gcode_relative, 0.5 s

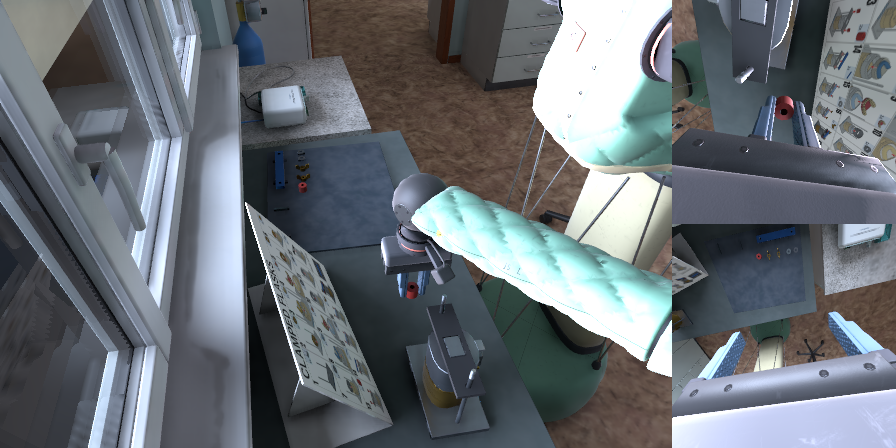R 633 -333 610, 0 0 -100, 0 -100 0, 110. L 596 326 204, 0 0 -100, 100 -5 0, 23. Camera 792 831 882, -9 -72 -69, -99 17 -4

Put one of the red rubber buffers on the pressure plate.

T1 G91 G1 X0.0 Y0.8 Z0.2 A-0.1 B0.0 C0.0 S110.0
T2 G91 G1 X-34.3 Y114.0 Z30.2 A0.0 B0.0 C0.0 S0.0
